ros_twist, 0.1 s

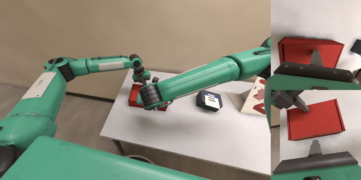R 452 12 115, 50 2 -87, 3 -100 -1, 0. L 614 42 89, 4 -38 -92, 1 -93 38, 0. Base. Camera 134 18 542, 68 15 -72, 21 -98 0

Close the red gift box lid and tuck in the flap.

right_twist: {linear: {x: 0.000, y: -0.003, z: 0.005}, angular: {x: 0.00, y: 0.00, z: 0.00}}
right_gripper: {position: 0.000}
left_twist: {linear: {x: -0.003, y: 0.009, z: 0.012}, angular: {x: 0.00, y: -0.03, z: 0.07}}
left_gripper: {position: 0.000}
cmd_vel: {linear: {x: 0.000, y: 0.000}, angular: {z: 0.00}}
